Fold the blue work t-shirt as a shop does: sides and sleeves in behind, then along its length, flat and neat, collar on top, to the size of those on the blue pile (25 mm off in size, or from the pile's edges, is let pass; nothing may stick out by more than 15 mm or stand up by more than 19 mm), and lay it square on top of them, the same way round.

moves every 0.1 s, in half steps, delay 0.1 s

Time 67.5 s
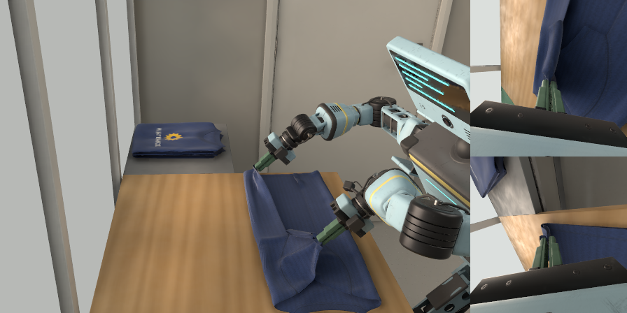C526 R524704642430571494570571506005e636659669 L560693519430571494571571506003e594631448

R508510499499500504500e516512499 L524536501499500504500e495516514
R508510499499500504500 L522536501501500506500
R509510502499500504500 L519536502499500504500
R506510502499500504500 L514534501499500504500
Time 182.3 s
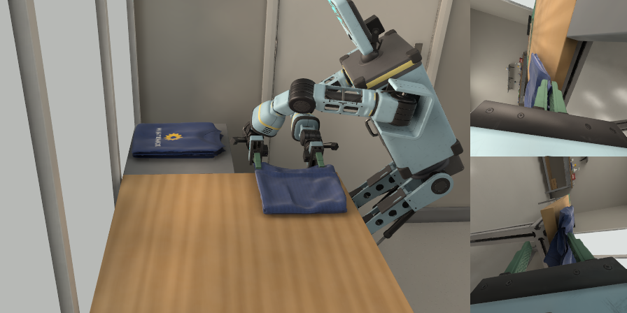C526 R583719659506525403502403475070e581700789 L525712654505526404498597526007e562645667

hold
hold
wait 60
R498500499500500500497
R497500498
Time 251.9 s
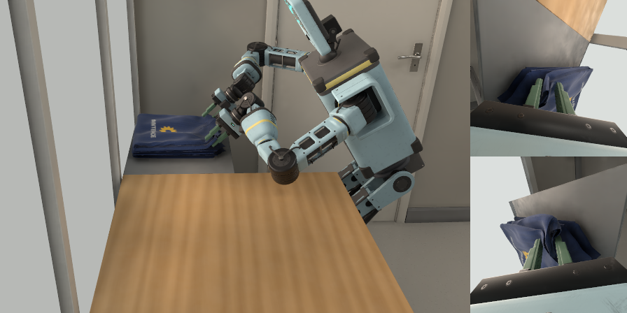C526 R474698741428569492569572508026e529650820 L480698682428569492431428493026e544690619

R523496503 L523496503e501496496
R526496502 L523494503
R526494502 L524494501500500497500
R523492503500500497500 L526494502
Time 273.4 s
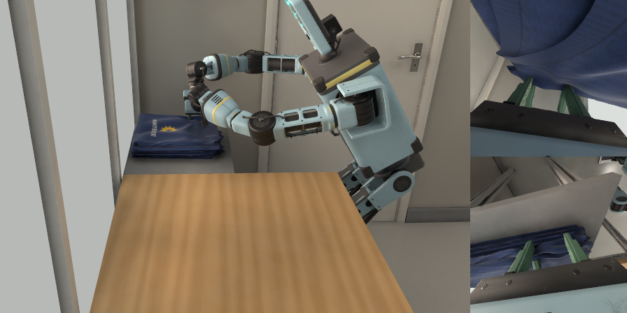C526 R464704745503591458600500509060e526657812 L466698742494571570400500491063e528671655

hold
L499508502
L499508502
L500508503
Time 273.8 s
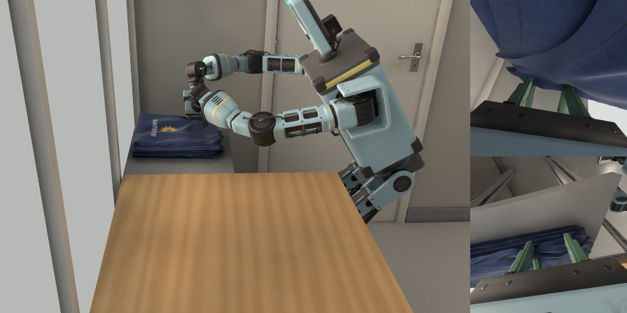C526 R464704745503591459600500508060e526657812 L466699742494571570400500491063e528672655

L502508501
R500500497497500500500 L502508501
L500508503
L500508503
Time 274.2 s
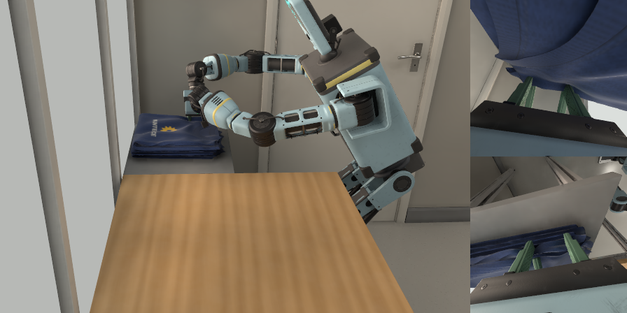C526 R464704745503591458600500508060e526658812 L466700742494571570400500491063e529672655

R501500498500500500500
hold
hold
hold
R500500497
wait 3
L502504501
L502500501
L500494503
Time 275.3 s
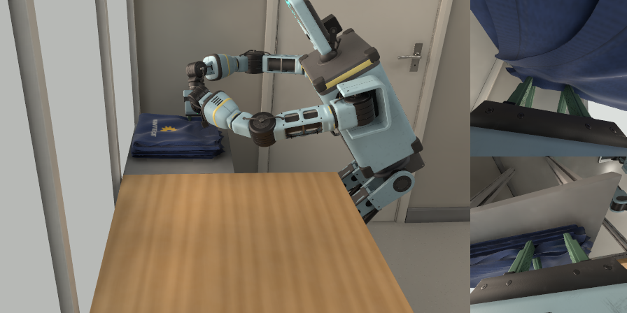C526 R464704745503591458600500508060e526658812 L466699742494571570400500491063e529672654

R500500500 L500488503
L502482501
R499500502 L502478501
R500500503 L500480497
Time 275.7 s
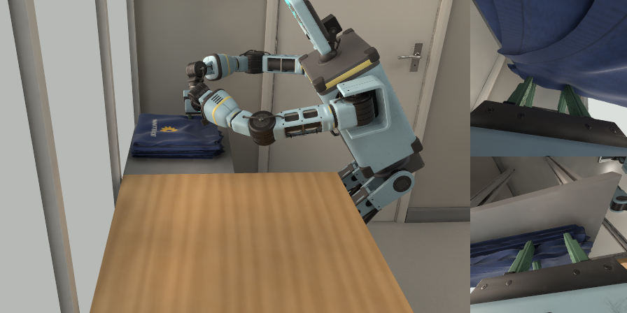C526 R464704745503591458600500508060e526658812 L466696742494571570400500491063e528670655

R499502504 L499482494498502499500
R498502506 L500482490
R500500507 L500482490
R501500506 L499484489
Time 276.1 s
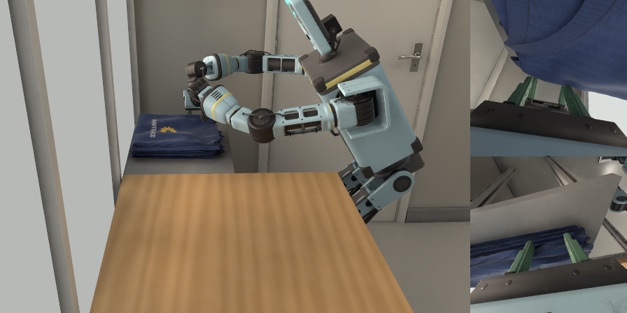C526 R464704746503591458600500508060e526658813 L466692741495571570400501492063e528668654

R501500506 L500484487
R500500507 L500484487498500499500
R498500509 L500484487
R500500510 L500486487497500500500
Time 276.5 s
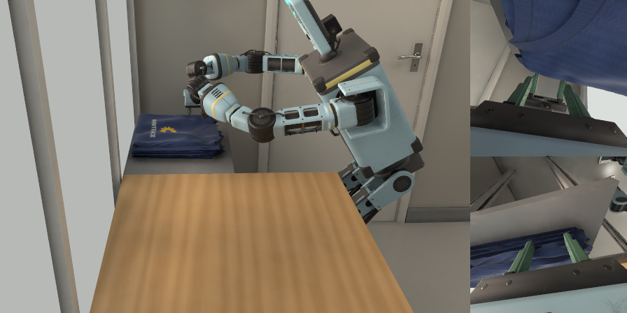C526 R464704747503591458600500508060e526658813 L466689738495572569400501492063e527666652

R499500512 L499486484
R500498513 L501486486
R499498514 L502488484498500499500
R499498517 L501488483497500500500
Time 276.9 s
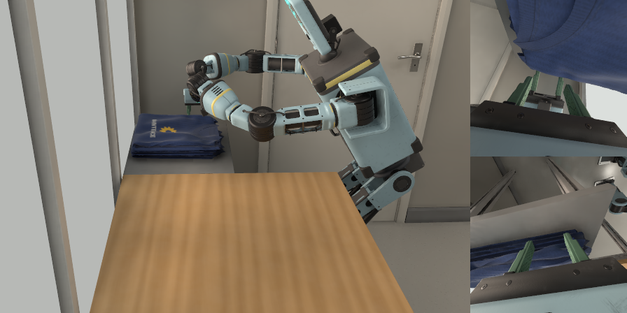C526 R464703750503591458600500508060e527658815 L467686735495573568400501492063e527665650

R499496517 L501488483497500500500
R499496517 L501492486
R498496516 L501494486498500499500
R499498514 L500494487
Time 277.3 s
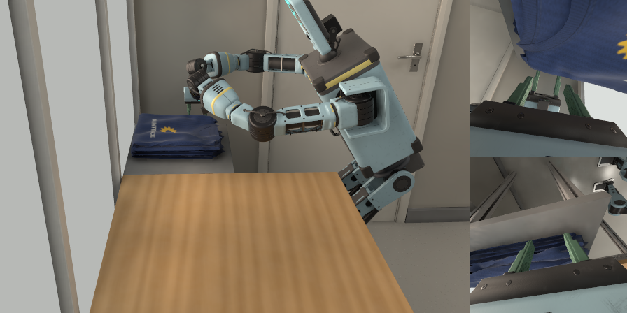C526 R463703755503591458600500508060e528657817 L467683731495574567400501492063e527664647

R501498508 L499496492
L501498496
R499500502
hold
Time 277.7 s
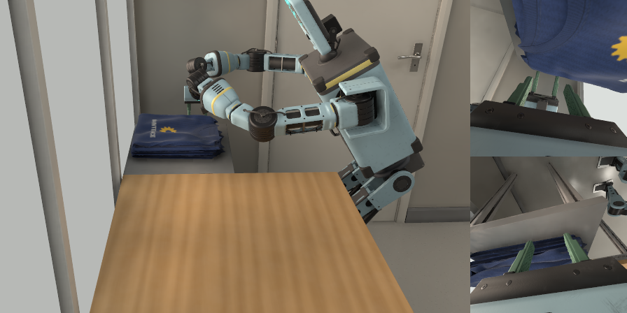C526 R463702756503591458600500508060e528657818 L467682730495574567400501492063e527664646

R500500500
hold
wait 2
L500500503
hold
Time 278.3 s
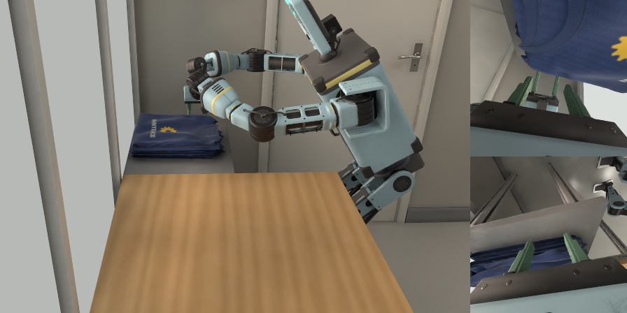C526 R463702756503591458600500508060e528657818 L467683730495574567400501492063e527664646

hold
hold
R500492500 L500490490496498502500e499484489
R500480500500502503496 L500480477491496506495
R501466498502502507500 L501468466487494507500
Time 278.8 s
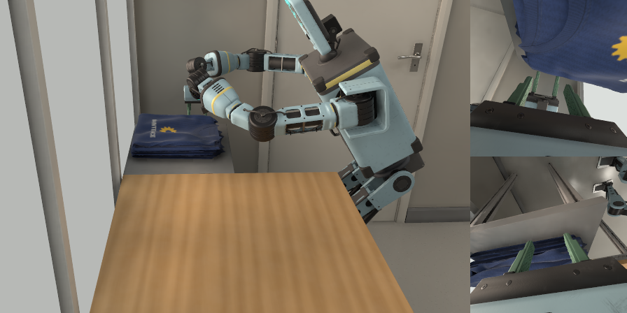C526 R463701756503591458600500508060e528656818 L467681729494576565400499491063e527661644

R502458497504502508495 L501464456485492506495
R501448496504502508500 L502456448484492508500
R499442494504504508496 L501456443481492508495
R502436491504504508500 L502456441481492508500
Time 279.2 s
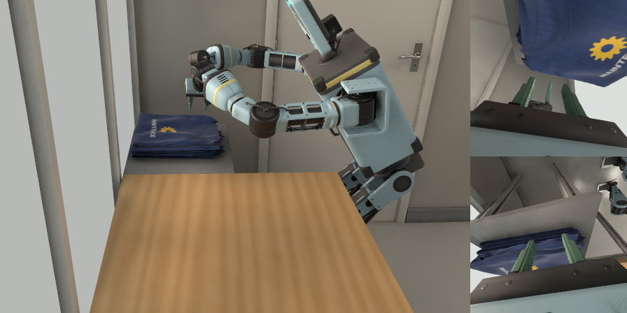C526 R463691755497592460600506506048e529651820 L467672718486582555401492486048e528654637

R503436490504504511495 L504458442481494508495
R503436482506504512500 L505460444483494509500
R504436475506504512495 L504464442483494509495
R504438468506504512500 L503468447483496509500e510464470
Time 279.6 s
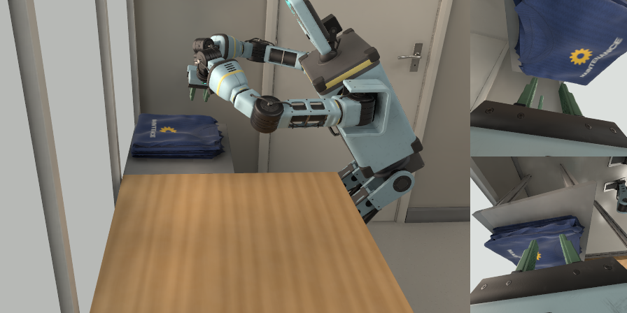C526 R464677752488592464599514503038e529644819 L468663706477588542403483482038e529647630

R505438464506504512496e497458485 L503470450484498508497e511466473
R506440462504504511500 L504472452485496506500
R506442459504502511497 L503472457487496507496
R505452461504502508500 L504480458488498506500
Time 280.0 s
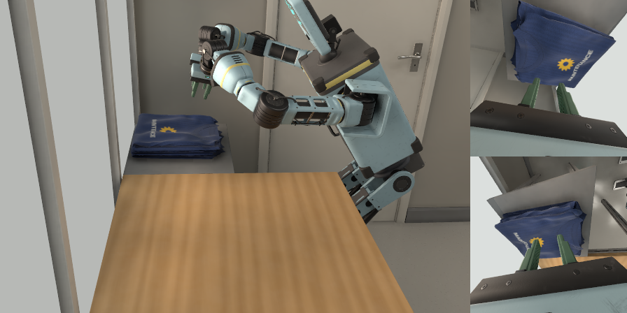C526 R466663744478592468597523501031e528635814 L469657695471591531405475482031e532641625

R504452465504502508500 L502480461491498506500
R503460472502502507500 L503486470492498504500
R503472480501502506500 L503488480493498502500
R500486490 L500494490
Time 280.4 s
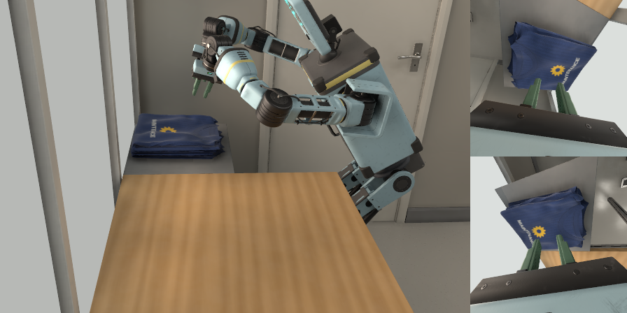C526 R467654737473591470596529500031e527630809 L470653687467591524406471483031e533638622

hold
hold
L500500500
L503500500500500500497
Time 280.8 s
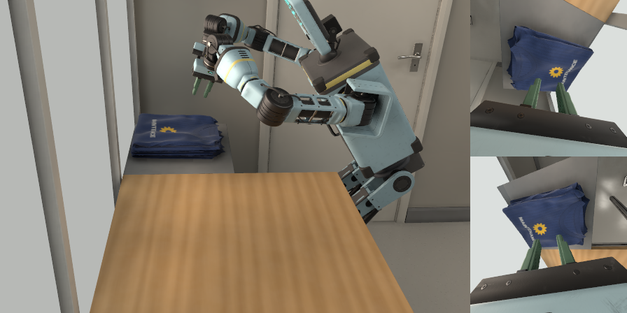C526 R467652736472591470596529500031e527630809 L470653686467592523406470483031e533638622

L509508494497504500500
L517516491494508501497
L528524486493512502500
L537530481492514501496
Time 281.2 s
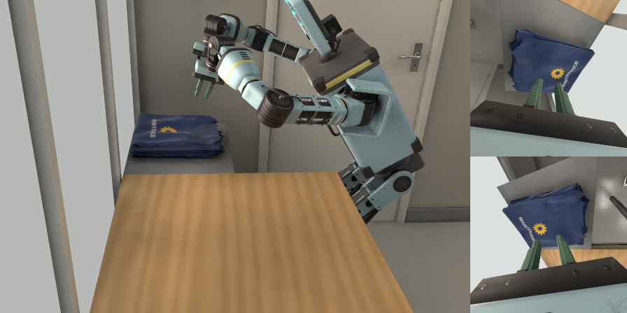C526 R467653736472591470596529500031e527630809 L473655685467592522406469487025e535640618

R501500498 L543536477489518501500
L544538478486520502495
L544540478484520501500
L541542479486522499496e517510471
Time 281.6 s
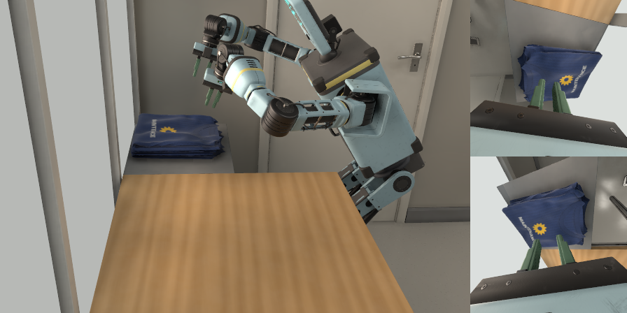C526 R467653736472591470596529500031e527630809 L482663680468593518406467503016e538645611

L537542481487522500500
L533542483486522502497
L528542486486522502500
L521540489487522500500
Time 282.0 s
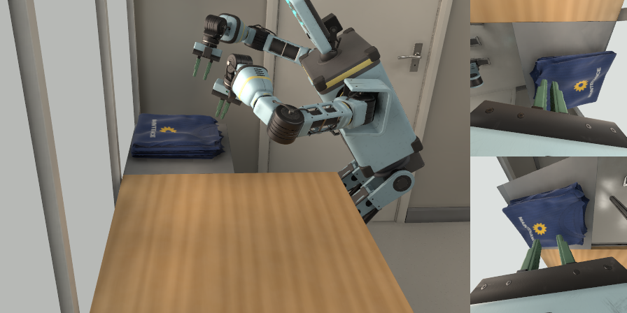C526 R467653736472591470596529500031e527629809 L490672676470594512408467523008e542648605

L519548492493524500500
L519556492497526500500
L516560492500526500500
L513556493500526500492
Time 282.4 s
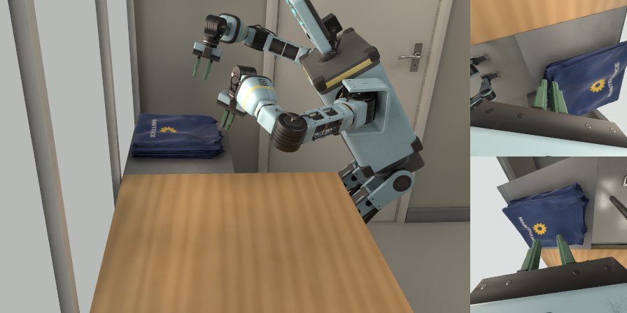C526 R467653736472591470596529500031e527629809 L495683674472595513415469541008e546654601

L509552494500526500500
L507548498500524500500
L503548500501516498500e509516492
L499550502
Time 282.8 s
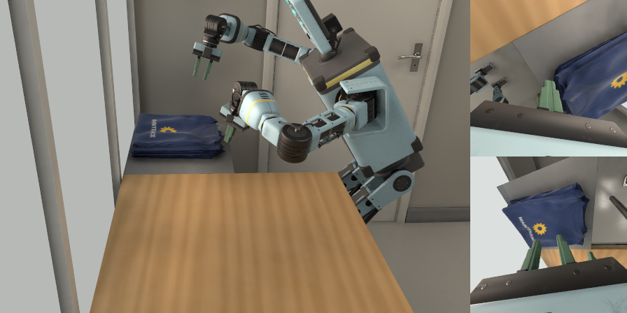C526 R467653736472591470596529500031e527629809 L497695673474595519424468556000e549660598

L496542502500500500500
L496530505
L496516505
hold
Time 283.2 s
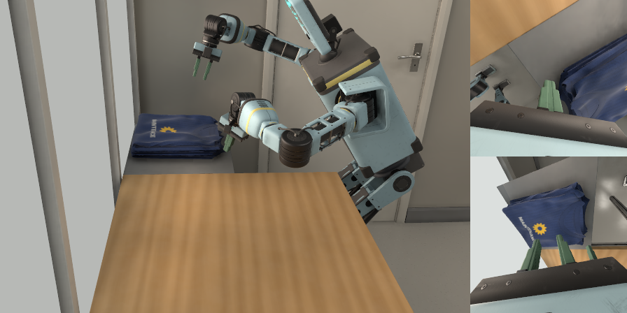C526 R467652736472591470596529500031e527630809 L496703674475595519424469557000e549663598

hold
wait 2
L497502500
L493502502
L492502504
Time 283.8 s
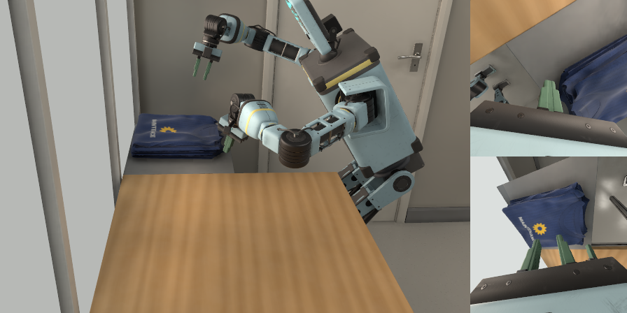C526 R467653736472591470596529500031e527630809 L495704674475595519424469557000e549663599

L491500506
L491500506498500499500
L491500506
L491500506
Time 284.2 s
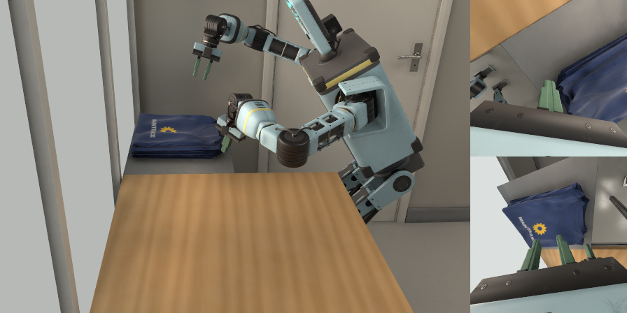C526 R467653736472591470596529500031e527630809 L493704676476595518424469557000e547663600

L491500506
L491498506
L491498506
L492498507
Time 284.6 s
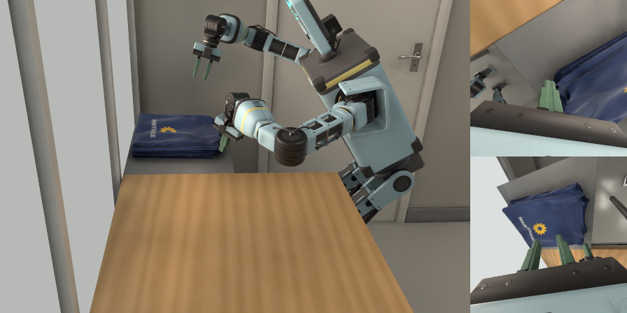C526 R467653736472591470596529500031e527630809 L491703677476595518424470557000e546663602

L492500507
L492498507
L492498507
L491498506
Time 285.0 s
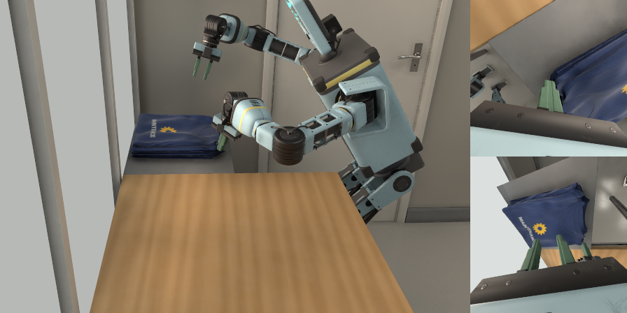C526 R467653736472591470596529500031e527630809 L489703678476595518424470557000e544663604

L494500505
L495500504
hold
hold
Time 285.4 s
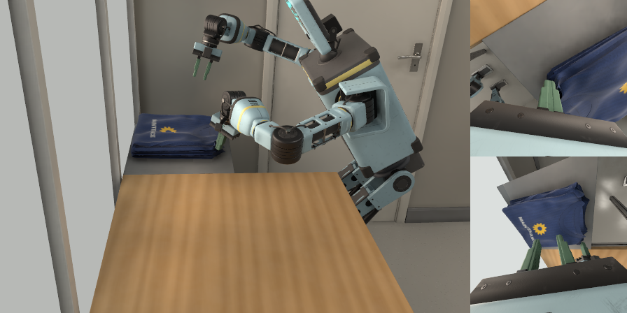C526 R467653736472591470596529500031e527630809 L488703679476595518424470557000e543663605

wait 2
L499500502
hold
L498500503
L496500502
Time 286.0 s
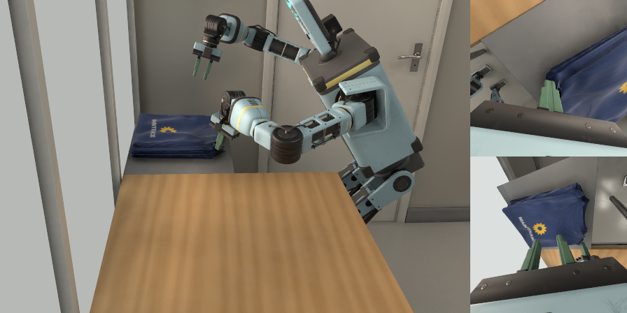C526 R467653736472591470596529500031e527630809 L488703679476595518424470557000e543663605

L496500502502500501500
L498500503
L498502503
hold
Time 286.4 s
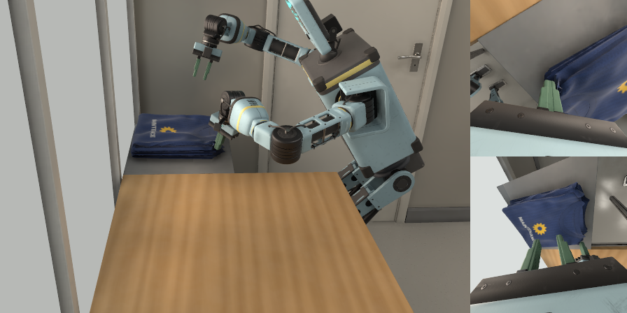C526 R467653736472591470596529500031e527630809 L487703680475595519424469557000e543663606

L499500502
hold
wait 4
L503500500
L505500496
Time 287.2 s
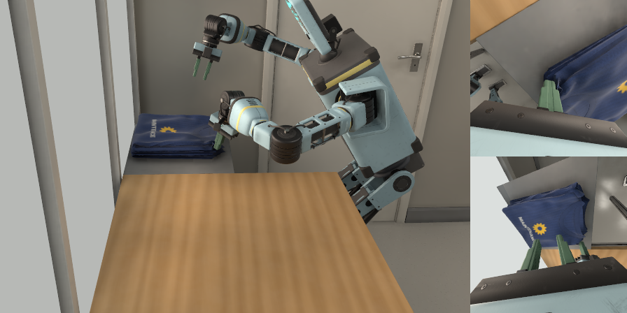C526 R467653736472591470596529500031e527630809 L487703680475595519424469557000e543663606

L508500493
L510500493
L513500490
L513500490
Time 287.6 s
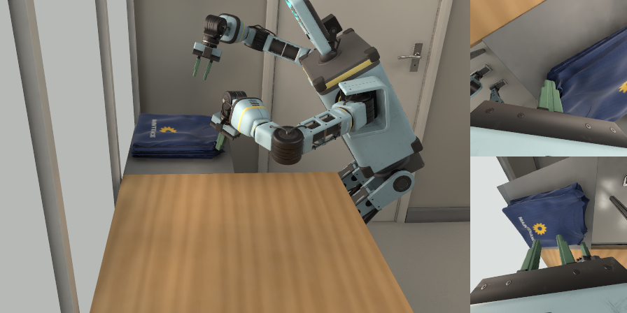C526 R467653736472591470596529500031e527630809 L489703678475595519424469557000e544663604

L513500490
L513498490
L513498490
L512500491
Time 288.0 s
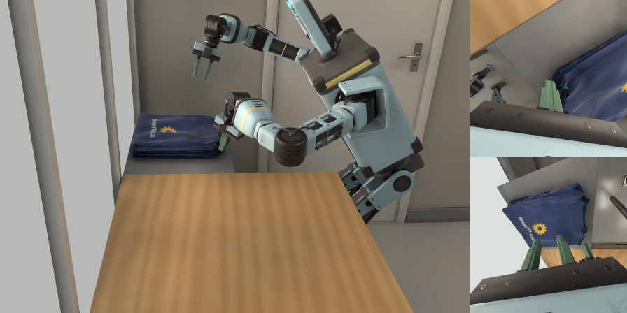C526 R467653736472591470596529500031e527630809 L492703676475595519424469557000e547663601

L509500494
L505500496
L502500497
L501500498
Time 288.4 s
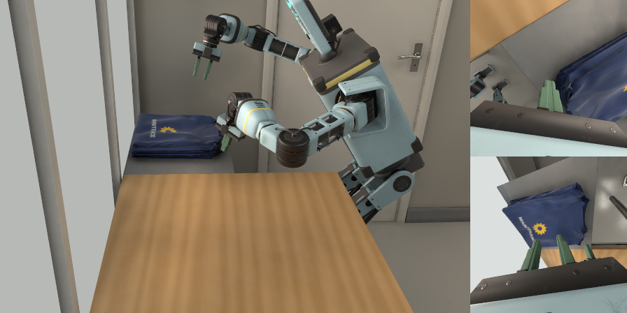C526 R467653736472591470596529500031e527630809 L494703675475595519424469557000e548663600

hold
hold
R505508506501502498497
R510518513500504497494
R516530522496506495500
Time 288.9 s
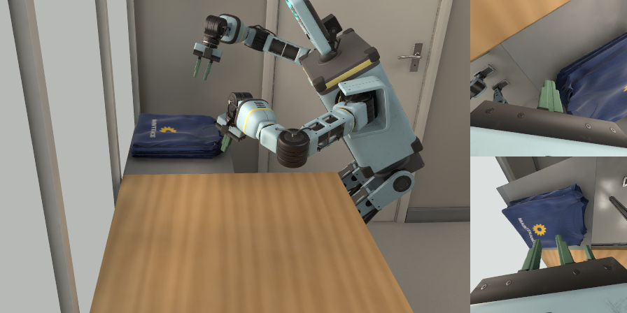C526 R468654737472592471596529499025e528631811 L494703675475595519424469557000e548663600

R521536529496508492495
R523542533496510492500
R524546531497512490496
R526548532496512489500
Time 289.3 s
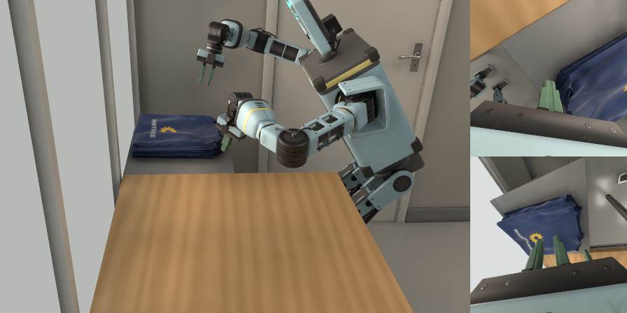C526 R473664744476592470597522490016e530636819 L494703675475595519424469557000e548663600

R524546531496512489494
R523548530496514489500
R522552527495514486500
R523554523495514486500
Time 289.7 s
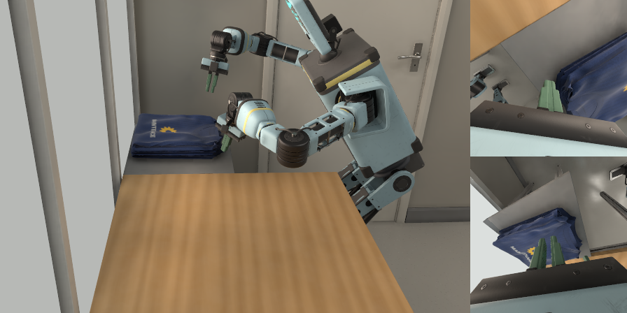C526 R478675751481593469597513480010e534642827 L494703675475595519424469557000e548663600

R519554517496514489497
R519556515497514490500e514518521
R517558513497514490495 Le500490497
R513560510497514490500
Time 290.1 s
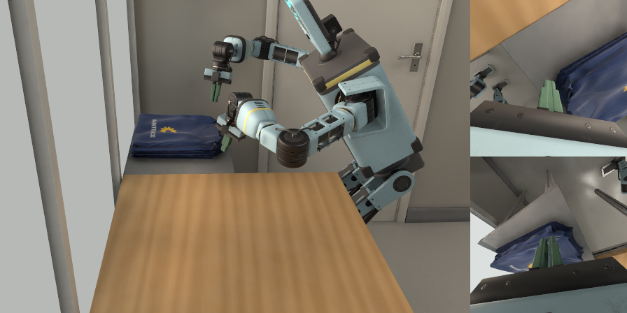C526 R482687754485594469595505469000e537647832 L494703675475595519424469557000e548662600

R510560507497514490500
R506556502
R501552498
R500542497
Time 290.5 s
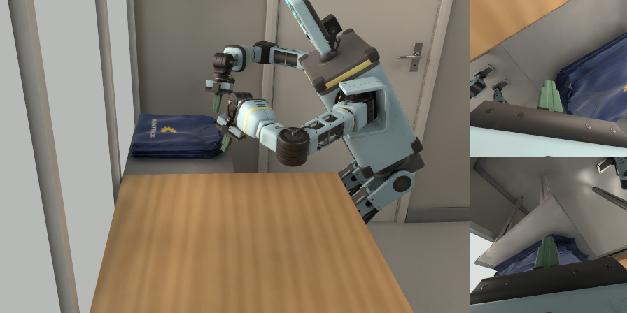C526 R483700755487594469593500463000e538653833 L494703675475595519424469557000e548662599

R500530497
R498514499
hold
hold
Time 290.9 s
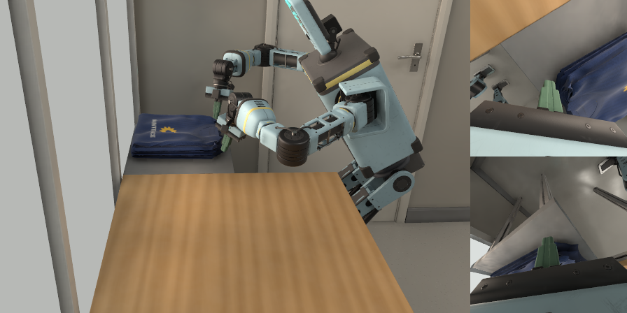C526 R483704755487594469593501463000e538655833 L494703675475595519424469557000e548662600

R500500500
hold
R498502499
R500504497 L497498500
R500506497498502499500 L494496501
R499506494 L494496501
R498506493 L494498501
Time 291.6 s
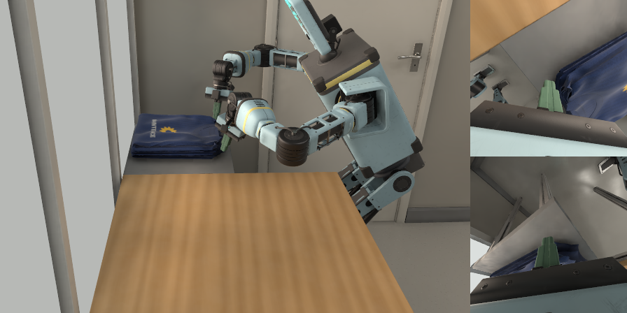C526 R483705754487594468593500462000e537655832 L493702675475595519424469557000e547662600

R496506492 L492498501
R496504492 L490496503
R496502489 L491498506
R496500489 L492498507
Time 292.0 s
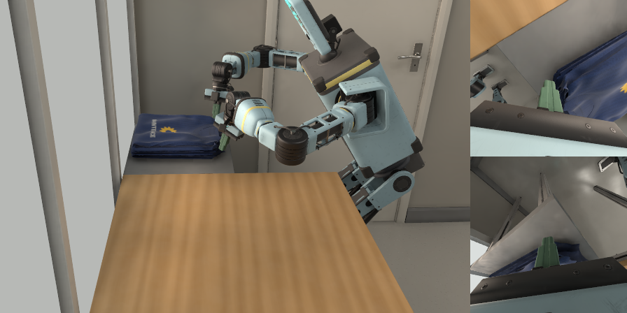C526 R482706752487594468593500462000e536656831 L491702676475595519424469557000e546662601

R496498489 L492500507
R496496489 L492500507
R497496490 L492500507
R497496490 L492500507
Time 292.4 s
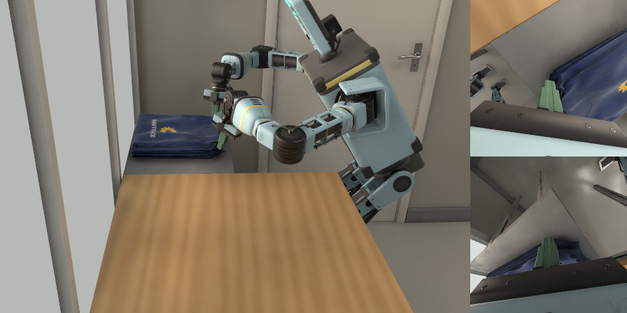C526 R481705750487594468593500462000e535656829 L489702677475595519424469557000e545662603

R496496489 L492500507
R496496489 L492500507
R494496491 L492500507
R496496492 L492500507
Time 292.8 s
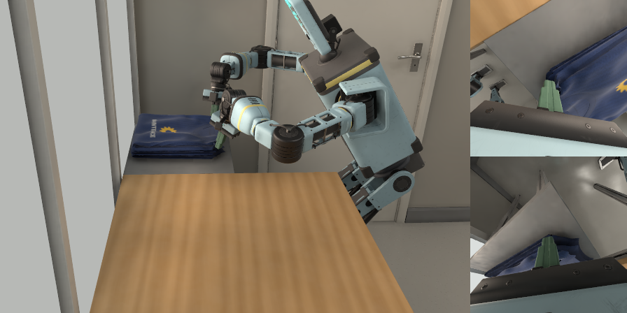C526 R480704747487594468593500463000e533655827 L488701679475595519424469557000e543662605

R497496490 L492500507
R497494490 L495500506
R496494492 L495500506
R496496495 L496500505
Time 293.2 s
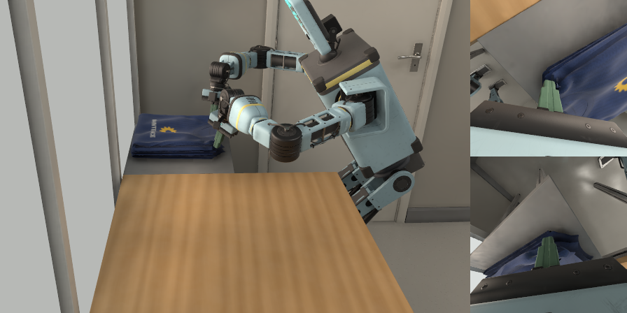C526 R480703746487594468593500462000e532655825 L486701680475595519424469557000e542662606

R498498496e496494495 L498500503
Re500494500
hold
hold
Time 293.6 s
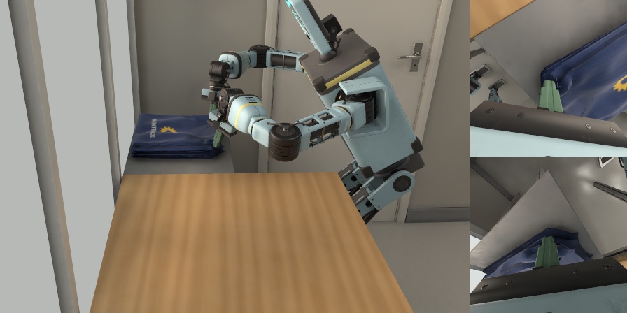C526 R479703745487594468593500462000e532654825 L486701681475595519424469557000e542662607

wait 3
R500500503 L501500498
R501500506 L505500496
R503500510 L509500492
R506500512 L512498491
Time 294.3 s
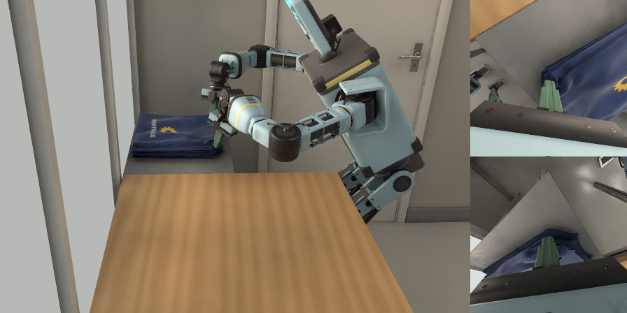C526 R479703746487594468593500462000e533654826 L486701680475595519424469557000e543662606

R506498512 L513498493
R506498515 L514498491
R505498516 L514498488
R506498515 L514498488
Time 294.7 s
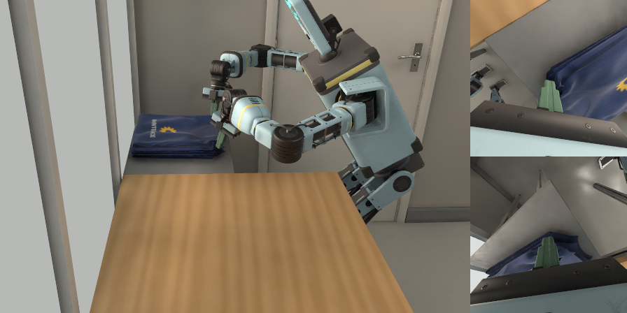C526 R481703749487594468593500462000e534654828 L490701678475595519424469557000e545662603

R506498512 L513498490
R504500511 L512498491
R503500510 L509500494
R501500508 L506500495
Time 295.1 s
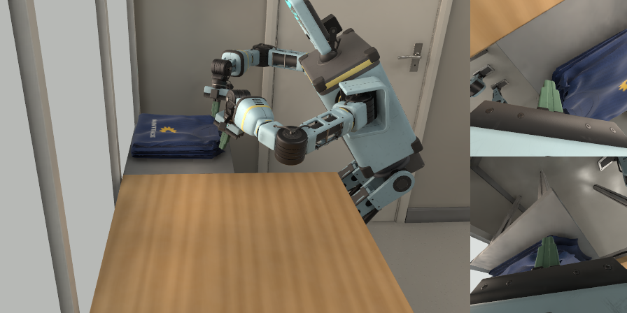C526 R482702752487594468593500462000e536654831 L492701676475595519424469557000e547662601

hold
L501500498
hold
hold
R500486500501496498510 L504490498498494499510
